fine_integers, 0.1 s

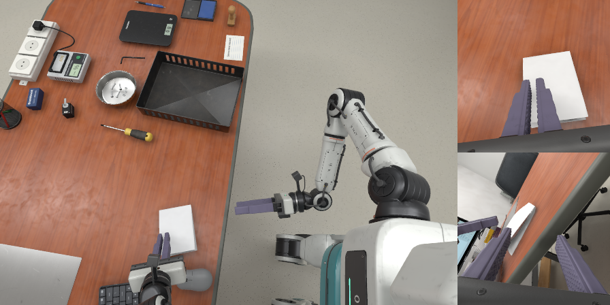R 376 -211 762, 96 22 -15, -6 -37 -93, 69. L 585 -81 824, 21 -61 -77, -95 -32 0, 9. Camera 396 -53 1683, 4 -35 -94, -99 -14 1
37592,-21123,76169,-16602,8995,-12262,6865,58526,-8081,82395,21328,-15384,7774,882

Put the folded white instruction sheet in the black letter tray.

37607,-21172,74900,-15215,10627,-9996,6981,58532,-8098,82358,21335,-15392,7755,941
